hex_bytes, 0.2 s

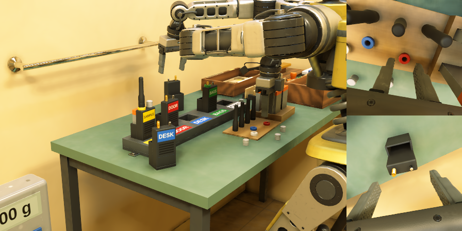R -6 319 1553, -13 98 17, -80 0 -60, 82. L 307 424 1362, 0 100 0, 56 0 83, 33. Base. Camera 1276, 0 31 95, 100 0 0

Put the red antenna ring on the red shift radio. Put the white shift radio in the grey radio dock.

8257FC8917FD8148014067FE801886800800800B44800800800
